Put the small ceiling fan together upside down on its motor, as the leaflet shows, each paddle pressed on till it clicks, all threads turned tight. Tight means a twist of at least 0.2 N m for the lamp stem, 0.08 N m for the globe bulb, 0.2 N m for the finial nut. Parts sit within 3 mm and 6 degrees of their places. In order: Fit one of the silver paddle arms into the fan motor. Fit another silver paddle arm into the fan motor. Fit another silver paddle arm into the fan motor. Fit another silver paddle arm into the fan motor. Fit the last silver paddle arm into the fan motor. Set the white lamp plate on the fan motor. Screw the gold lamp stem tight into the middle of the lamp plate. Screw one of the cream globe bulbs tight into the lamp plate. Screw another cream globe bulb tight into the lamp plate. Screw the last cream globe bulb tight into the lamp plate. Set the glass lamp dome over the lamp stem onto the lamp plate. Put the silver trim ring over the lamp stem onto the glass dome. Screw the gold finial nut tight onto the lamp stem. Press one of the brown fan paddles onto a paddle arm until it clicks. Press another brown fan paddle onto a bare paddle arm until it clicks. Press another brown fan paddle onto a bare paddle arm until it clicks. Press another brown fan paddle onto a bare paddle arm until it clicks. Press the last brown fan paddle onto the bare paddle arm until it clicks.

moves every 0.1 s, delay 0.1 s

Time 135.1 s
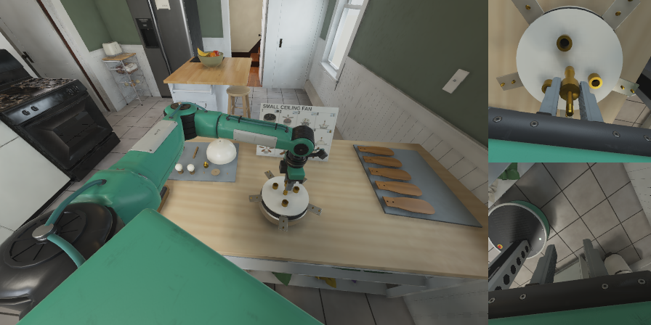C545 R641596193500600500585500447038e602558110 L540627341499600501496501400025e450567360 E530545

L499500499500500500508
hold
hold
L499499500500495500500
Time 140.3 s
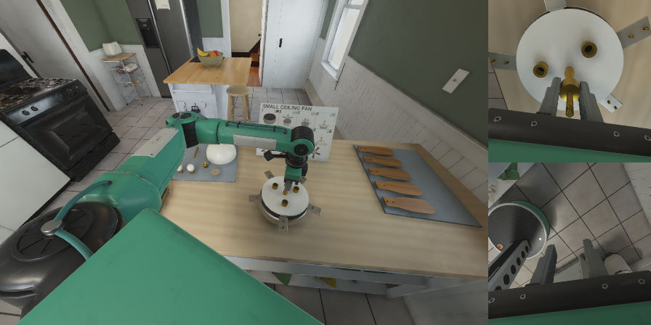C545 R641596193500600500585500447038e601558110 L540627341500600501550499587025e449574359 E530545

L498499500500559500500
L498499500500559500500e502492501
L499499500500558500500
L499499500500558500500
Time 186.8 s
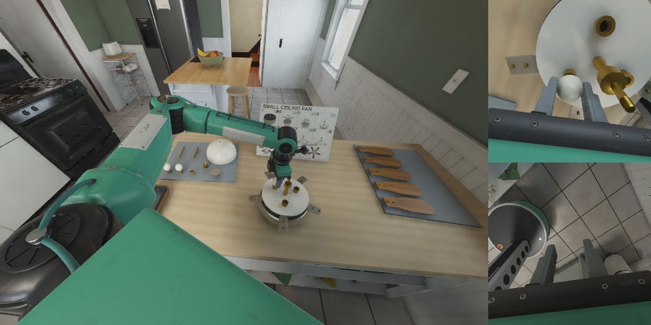C545 R641596193500600500585500447038e602558109 L531633350499600501513501401033e441561360 E530545

hold
hold
L498493500
L498481499
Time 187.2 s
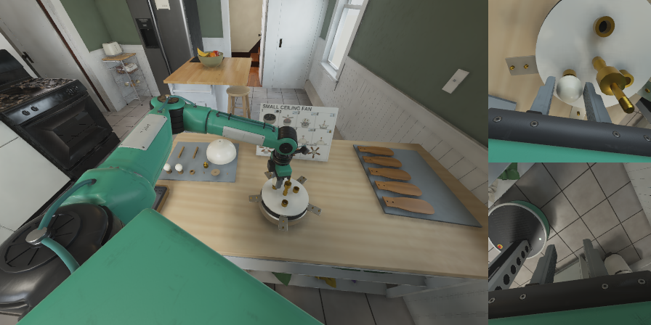C545 R641596193500600500585500447038e602558109 L531633350499600501512501401040e440561360 E530545

L495469501500498499508e494483500
Re502497501 L489460503500495499500e488478499
L474465509500487500500
L455484515500477500500
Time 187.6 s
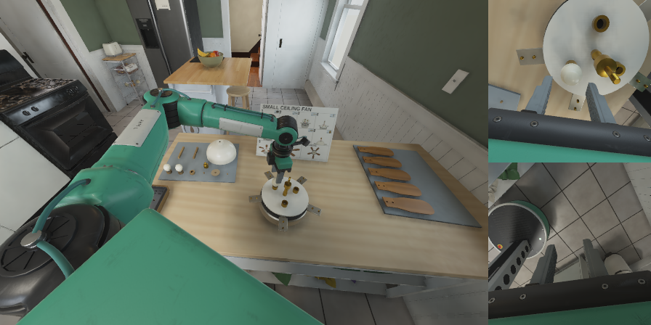C545 R641597193500600500585500447038e601557109 L529621351500600501515501401048e437555360 E530545

L443502520500470500500
L440510521500468500500e446505486
Re502504501 L442513520499469500500e448504482
L443515519499470500500e451505480
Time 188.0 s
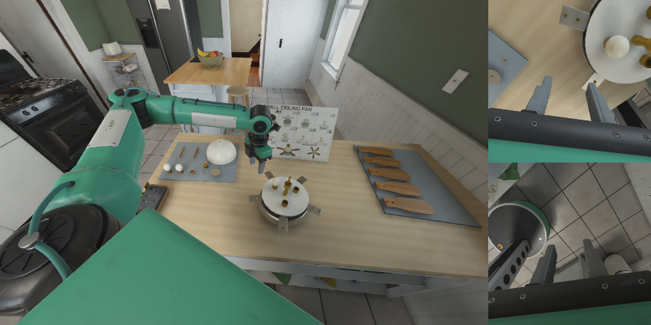C545 R641597193500600500585500447038e602557109 L508620359500600501554501416048e415555356 E530545

L444515519500470501500e453507478
L443514520500469501500e456504476
L442515520500469500500
L442514520501469500500
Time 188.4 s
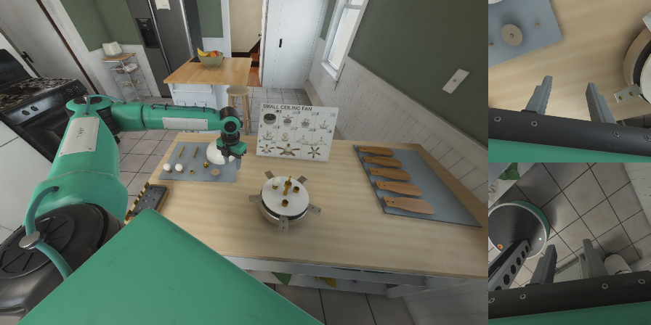C545 R641596193500600500585500447038e602557110 L483626368500600500586500449048e394556347 E530545

L443515520500469500500
L443515520500469500500
L443514520500469501500
L442514520500469501500
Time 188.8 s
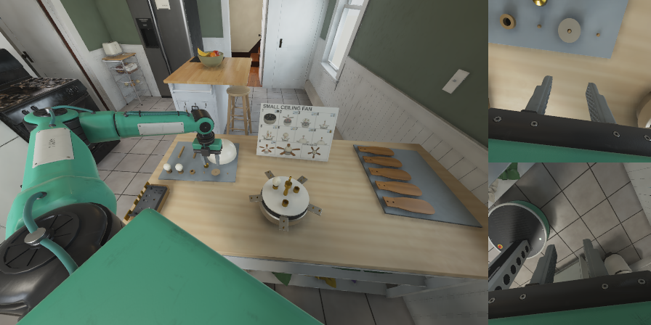C545 R641596193500600500585500447038e602557110 L458632378501600500600499495048e378559334 E530545

L443515520500470500500
L443515520501469500500
L446513518501471500500
L449512517500473500500
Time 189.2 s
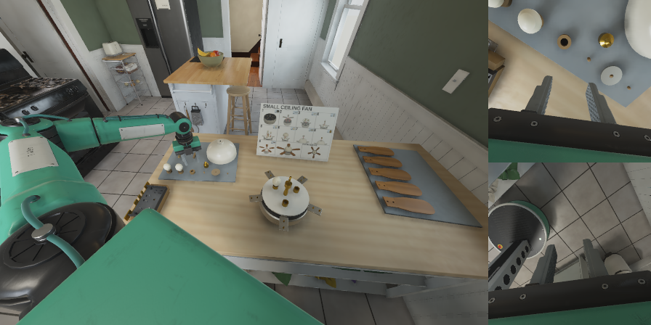C545 R641596193500600500585500447038e603557110 L433639387500600500591500541048e368559325 E530545

L457511514500477501500
L468508511500482501500
L480504507500488500500
L491501502
